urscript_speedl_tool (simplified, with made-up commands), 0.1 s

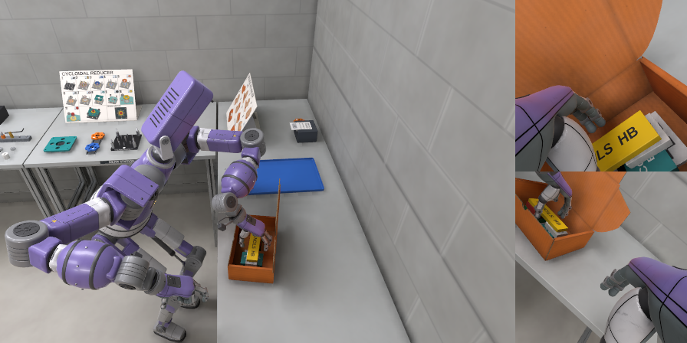R -212 940 569, 0 100 0, 97 0 26, 96, tips 15 -12 123, 24 106 124, 6 106 126, -10 40 66. L -8 1034 853, 0 100 0, -99 0 10, 72, tips 15 -3 125, 24 -90 125, 7 -90 126, -10 -41 64. Base. Camera 1093, 0 62 78, 100 0 0

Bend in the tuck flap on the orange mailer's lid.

right: speedl(in_tool([0.000, 0.000, 0.000, 0.00, 0.00, 0.00]), a=5)
right: rq_move(0)
right: set_thumb([0.000, 0.000, 0.000])
right: set_index([0.000, 0.000, 0.000])
right: set_middle([0.000, 0.000, 0.000])
right: set_ring([0.000, 0.000, 0.000])
left: speedl(in_tool([0.000, 0.000, -0.040, 0.00, 0.00, 0.00]), a=5)
left: rq_move(62)
left: set_thumb([0.000, 0.000, 0.000])
left: set_index([0.000, 0.000, 0.000])
left: set_middle([0.000, 0.000, 0.000])
left: set_ring([0.000, 0.000, 0.000])
set_base([0.000, 0.000, 0.00])
